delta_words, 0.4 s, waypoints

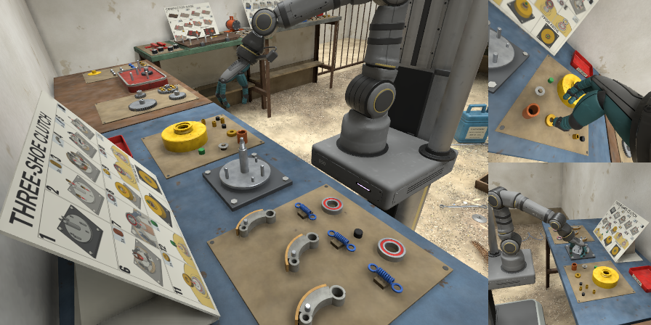R -53 288 770, 0 100 -1, -97 0 -26, 37, tips 13 10 105, 20 59 106, 5 61 105. Base. Camera 405, -4 54 84, 100 8 0

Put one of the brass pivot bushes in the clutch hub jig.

R left 40 down 38 away 89 cw 11 close 24t501521497i499490498m500489497 B500500500
